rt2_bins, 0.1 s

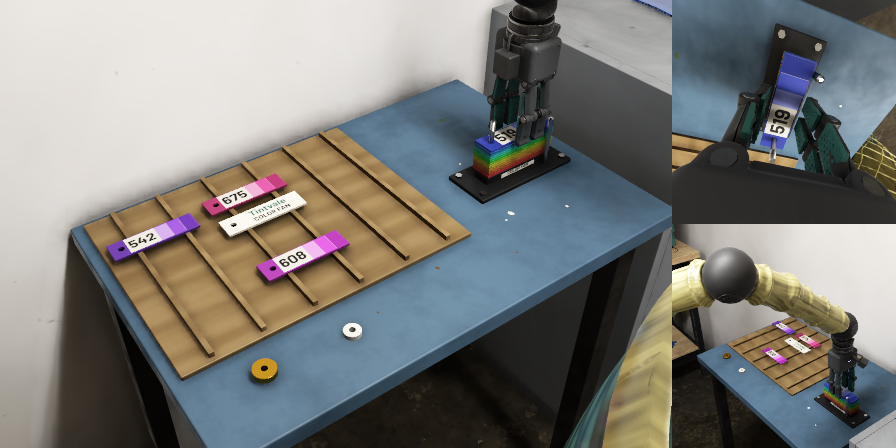R 645 -699 870, 0 1 -100, -98 21 0, 43. Base. Camera 133 187 1500, 55 -53 -64, -71 -70 -3

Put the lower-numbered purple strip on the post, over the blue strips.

0 129 128 138 128 128 128 156 128 128 128
